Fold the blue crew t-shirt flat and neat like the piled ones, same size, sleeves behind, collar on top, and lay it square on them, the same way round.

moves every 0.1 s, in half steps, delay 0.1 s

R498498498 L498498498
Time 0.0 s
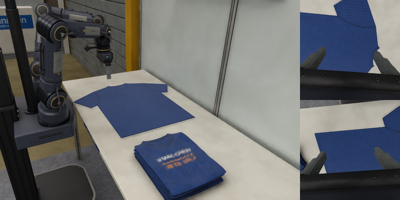C526 R440613547500600500452500588110e404540478 L421610616500600500452500588110e343541612

R506494492500506500500 L496494504500506500500
R515488481500516500500 L493488514500514498500
R522482471500522498500 L489482523500522498500
R524480469500524498500 L489478525500526498500
R526480467500526498500 L489476525500526498500
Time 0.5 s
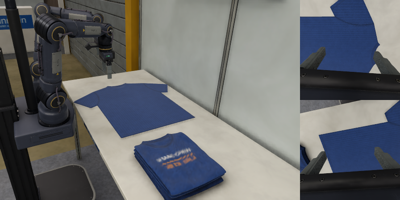C526 R444610542501600500464500593110e402540476 L420606620501600500465501594110e341541613

R530478464500530500500 L489476527500528498500
R532476462500530498500 L487474527500530498500
R532476462500530498500 L488474529500532498500
R532474460498532498500 L486474529500532498500
R536474458498534500500 L488472531500532498500
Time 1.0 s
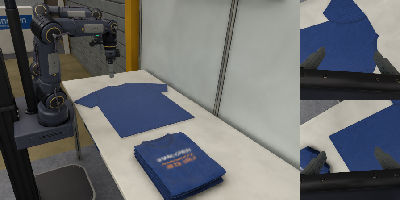C526 R453604532501600500491501600110e400541473 L417600628503600499491502600110e338541614

R536474458500534500500 L488472531500532500500
R538472456500534498500 L488470533500534498500
R536472456500534498500 L486472533500536498500
R536472456498536498500 L484472533500536498500
R538472456498536498500 L486470533500536498500
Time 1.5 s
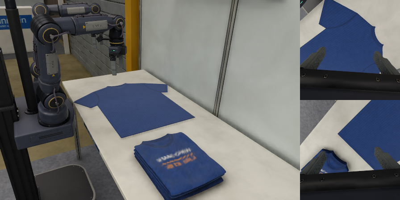C526 R463597521502600499522501597110e400541473 L414593636503600497523502597110e337541615

R538472456500536498500 L486470533500536498500
R536474456500536498500 L486472533500534498500
R536474456500536498500 L486472533500534498500
R536474458498534498500 L486472533500534498500
R536474458498532498500 L486472533500534498500
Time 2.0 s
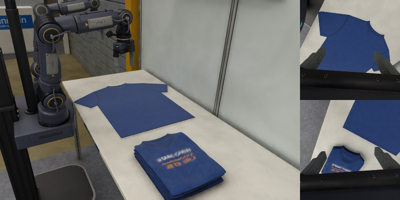C526 R473590510502600498553501585110e403541475 L411585645504600495552502585110e338542616

R536474458500532498500 L488472531500534498500
R534474458500532498500 L488472529500532498500
R532474460500532498500 L486474529500530498500
R530476462500530498500 L486476529500530498500
R528478464500528498500 L487476527502528498500
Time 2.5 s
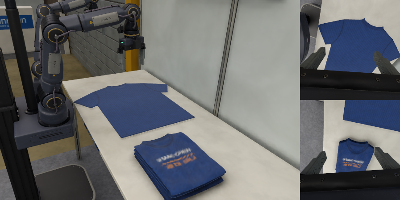C526 R482583500503600497574500567110e408541477 L408579653505600493574501567110e340543619

R528478464498528498500 L489476525502528498500
R526480467498526500500 L489478523500526498500
R524482471500524498500 L489482523500524498500
R517486479500518498500 L491486517500516500500
R505492490 L494492506500508500500
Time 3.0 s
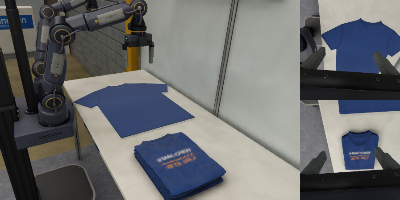C526 R489579492503600496587500549110e414543480 L405574659504600492587500549110e344544621

hold
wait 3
L498498498
R496498498 L496498498
hold
hold
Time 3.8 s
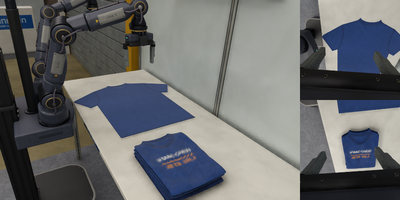C526 R489579492503600495588500548110e413543480 L405573659504600492588500548110e344544621

hold
R496510500500500500460 L495512490500498500460
R492524502500500500460 L493526482500496500460
R488536505502500500460 L491536474502494500460
R486540507502500500460 L491542472502492500500
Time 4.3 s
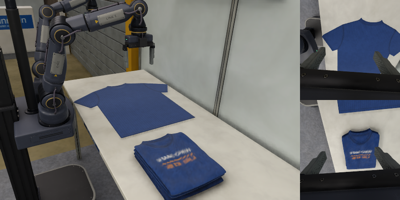C526 R488582492503600495588500548100e411542479 L405577657504600493587500550110e339543619

R486546507500500500460 L490548468500492502460
R486550507500500500472 L490552466500492502460
R484558509 L488560463500490500470
R482562509 L486564459502490500500
R482564509502500500500 L486568457502490500500
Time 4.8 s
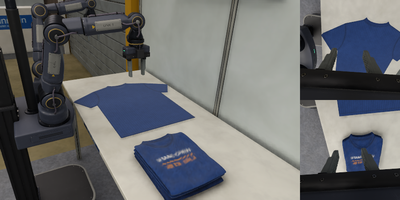C526 R485596494502600496588500548051e407542476 L402592648504600494582500557050e330541615

R482568509 L488572455502488502500
R481574511502500502500 L485578453500488502500
R479576513 L485580451500488500500
R479580513 L483582449500488500500
R479578511 L483582449502486502500
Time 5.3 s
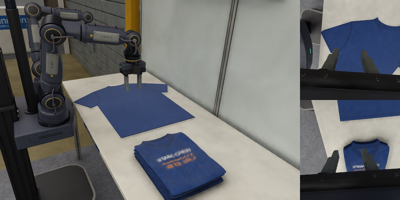C526 R480615497501600497588500548051e406541476 L399612636503600495576500565050e324541612

R479580511502500500500 L483586447502486502500
R479582513 L483588445502486502500
R479582513502500500500 L483586447500486500500
R479580513 L485584449500488500500
R479580511 L485584449502488502500
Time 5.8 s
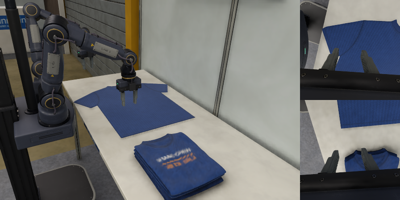C526 R475637501501600498588500548051e410542477 L395635622502600497567501574050e326541612

R479578511502500500500 L483582447502488502500
R481572511 L483576451500488500500
R481572511 L485576453500488500500
R483566511 L488570457502488500500
R483564511502500502500 L486568459502490500500
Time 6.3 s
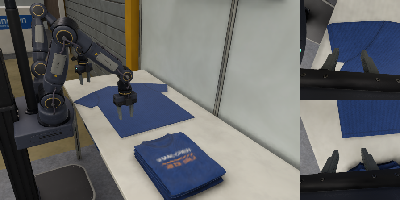C526 R471657504501600499588500548051e419545482 L392656610501600499558500581050e338542616

R482558509 L486562461500490500500
R484552507 L488556465500490500500
R486548507 L490552466500492502500
R488544507 L493546472500494502500
R490538507 L491540474500494500500
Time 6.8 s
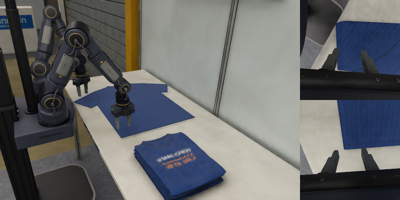C526 R467672506500600500588500548051e428549487 L389672600500600500552500586050e357545616

R492530504 L493530478502494500500
R492516502 L493516488
L496506496
R498498500
hold
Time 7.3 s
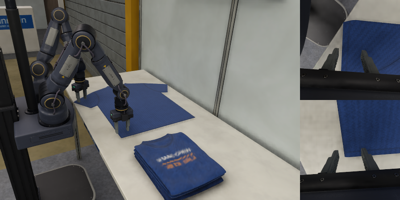C526 R466677507500600500588500548051e431551489 L388677597500600500549500587050e364546613

hold
hold
L500500500
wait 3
R498502500 L498502500
R498506500 L498506500
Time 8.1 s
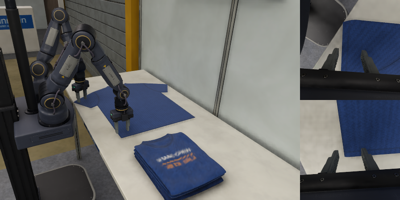C526 R466677507500600500588500548051e431551489 L389678597500600500549500587050e365546613

R498512500 L498514500
R498518500 L498518498
R498520498 L496520498
R498520498 L496518498
R498514500 L496514498
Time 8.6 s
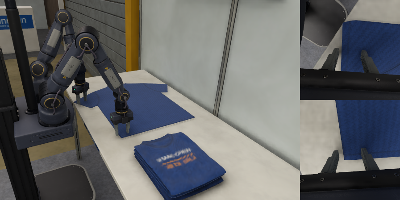C526 R466682507500600500588500548051e435553490 L388682597500600500549500587050e372548610

R498510500 L498510500
hold
L498504500
hold
hold
